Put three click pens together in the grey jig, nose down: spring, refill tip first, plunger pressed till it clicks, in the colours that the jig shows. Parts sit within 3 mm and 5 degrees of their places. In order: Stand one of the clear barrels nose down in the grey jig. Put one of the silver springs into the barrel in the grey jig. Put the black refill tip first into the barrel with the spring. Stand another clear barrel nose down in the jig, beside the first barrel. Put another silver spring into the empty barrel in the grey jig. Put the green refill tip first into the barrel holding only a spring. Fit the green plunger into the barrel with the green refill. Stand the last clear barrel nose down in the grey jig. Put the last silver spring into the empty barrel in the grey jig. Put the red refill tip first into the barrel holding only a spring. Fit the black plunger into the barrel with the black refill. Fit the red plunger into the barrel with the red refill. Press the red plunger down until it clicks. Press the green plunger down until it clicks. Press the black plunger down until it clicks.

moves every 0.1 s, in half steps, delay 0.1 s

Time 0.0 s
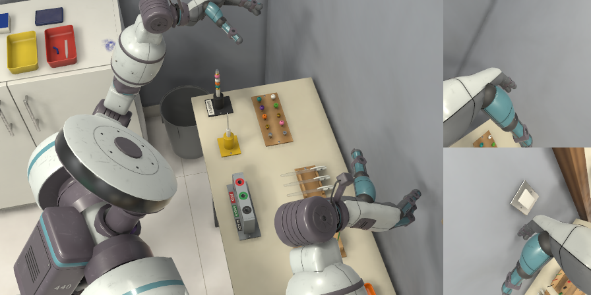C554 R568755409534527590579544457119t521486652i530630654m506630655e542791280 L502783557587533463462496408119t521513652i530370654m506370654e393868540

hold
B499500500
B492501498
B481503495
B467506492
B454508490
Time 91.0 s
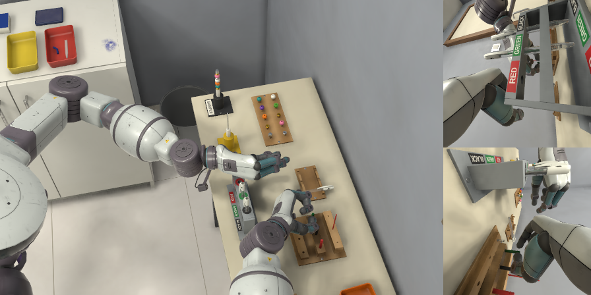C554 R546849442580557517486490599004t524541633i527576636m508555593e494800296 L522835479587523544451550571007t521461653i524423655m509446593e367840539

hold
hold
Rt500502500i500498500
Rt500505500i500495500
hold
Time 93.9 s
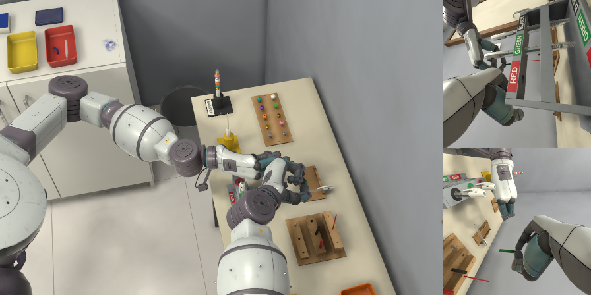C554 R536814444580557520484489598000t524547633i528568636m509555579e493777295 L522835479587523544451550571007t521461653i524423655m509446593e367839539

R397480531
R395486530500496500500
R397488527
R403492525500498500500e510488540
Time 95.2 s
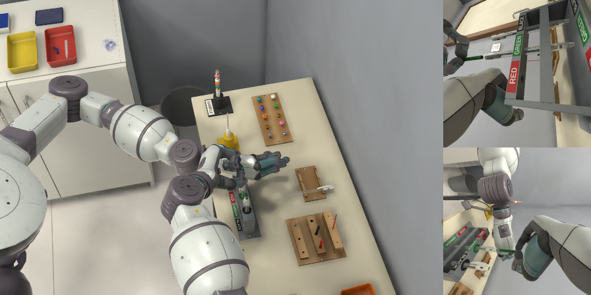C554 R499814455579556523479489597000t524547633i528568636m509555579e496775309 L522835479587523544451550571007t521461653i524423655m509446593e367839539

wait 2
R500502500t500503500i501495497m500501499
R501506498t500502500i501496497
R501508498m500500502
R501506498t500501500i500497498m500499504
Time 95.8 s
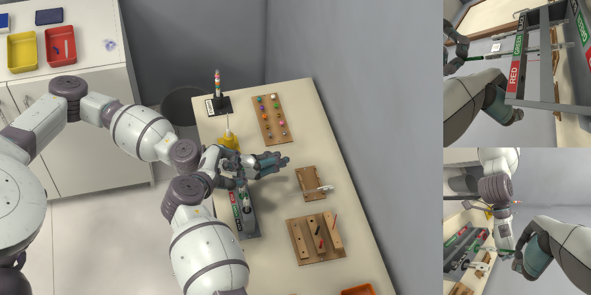C554 R499815455579557523479489597000t524547633i528568636m508556579e496776308 L522835479587523544451550571007t521461653i524423655m509446593e367839539

R500506500i500498499m500499505
R500506500501500498500m500499504
Rm500499504
Rt500501500m500500504
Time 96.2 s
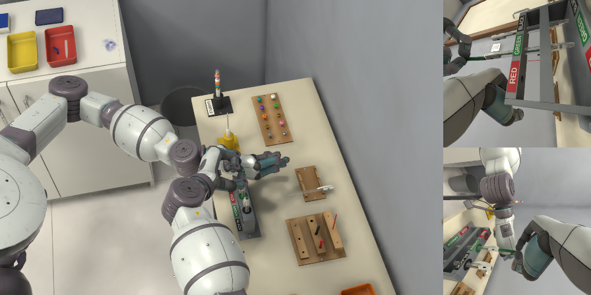C554 R499816455579556523479489597000t524546633i527568636m508555584e497777308 L522835479587523544451550571007t521461653i524423655m509446593e367839539

Rm500500503
Ri500498499m500500502
Rm500500502
hold
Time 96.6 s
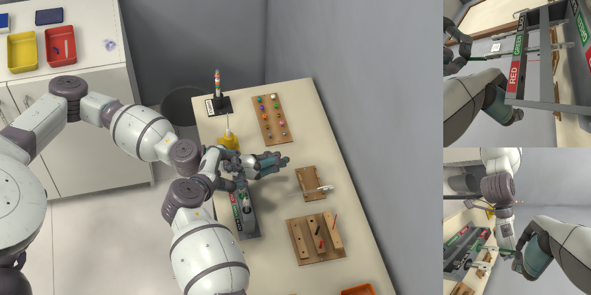C554 R500816455580556524479488597000t524546634i527568636m509554588e497777308 L522835479587523544451550571007t521461653i524423655m509446593e367839539

hold
R500500500497500501500m500500501
hold
R499500502496500500500i500499499
R500500500495500502500
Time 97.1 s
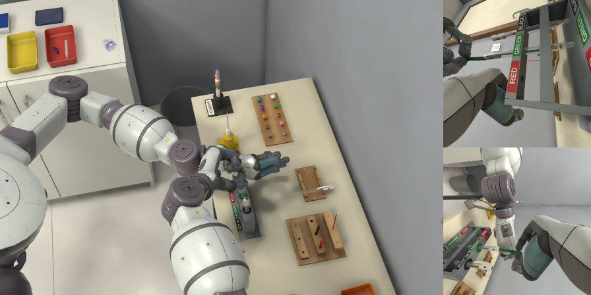C554 R499816454579556523479490597000t524546634i527568636m509554590e497777309 L522835479587523544451550571007t521461653i524423655m509446593e367839539

R500498500495500502500
R498498499495500502500
R497500501495500502500
hold
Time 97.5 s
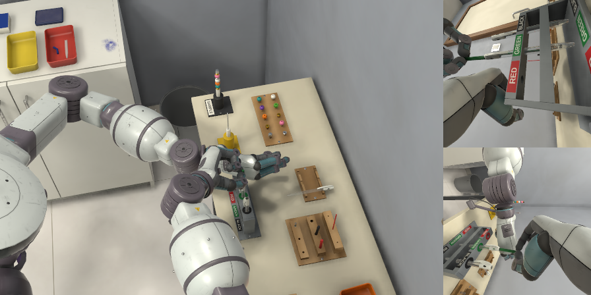C554 R499816454579558520479494598000t524546634i527569636m509554590e496774310 L522835479587523544451550571007t521461653i524423655m509446593e367839539

R500502500497500501500
hold
R500500500
hold
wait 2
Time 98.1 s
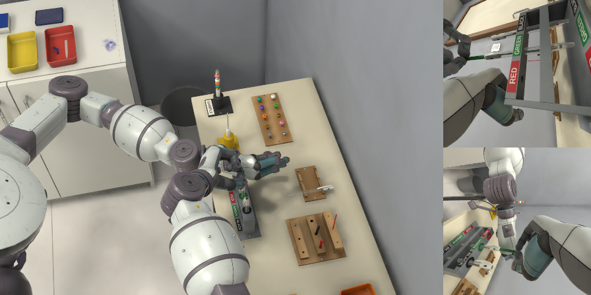C554 R499816455579559520479495598000t524546634i527569636m509554590e496773310 L522835479587523544451550571007t521461653i524423655m509446593e367839539

R501502498
hold
R501504498
R500504500
R500506500
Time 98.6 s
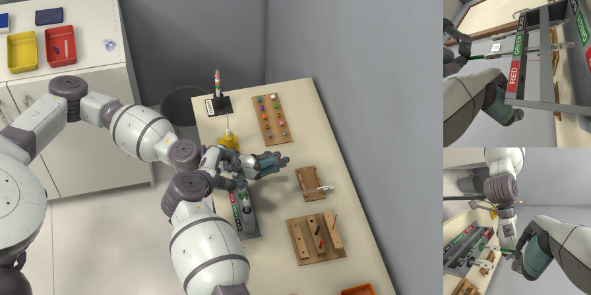C554 R499817454579559520479495598000t524546634i527569636m509554590e496774310 L522835479587523544451550571007t521461653i524423655m509446593e367839539

R500506500
R500508500
R500508500
R500506500
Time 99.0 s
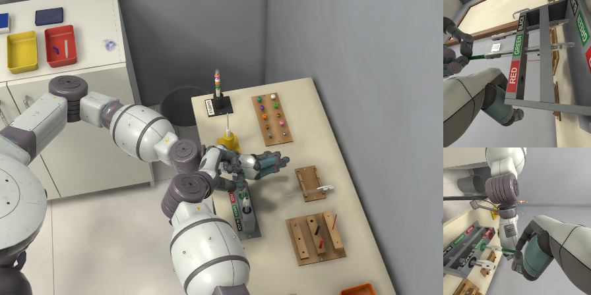C554 R499818454579559520479495598000t524546634i527569636m509554590e497775310 L522835479587523544451550571007t521461653i524423655m509446593e367839539

R500504500
R500504500
R500504500
R500504500
